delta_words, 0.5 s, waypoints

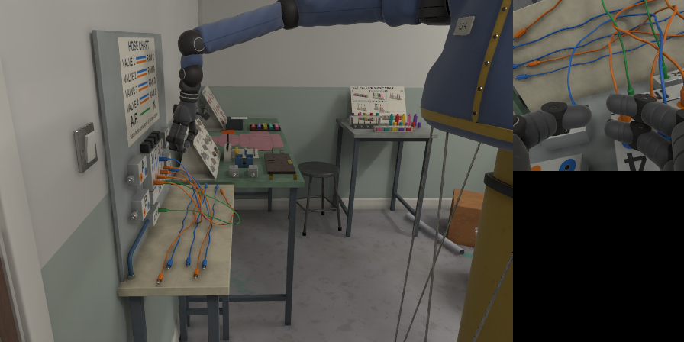R -255 373 1336, -16 99 5, -32 0 -95, 14, tips 0 -19 159, 15 17 160, -15 17 160. Base. Camera 606, 0 32 95, 100 -1 0

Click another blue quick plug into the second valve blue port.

R right 54 down 80 away 125 cw 35 open 1t500500500i500500500m500500500 B500500500
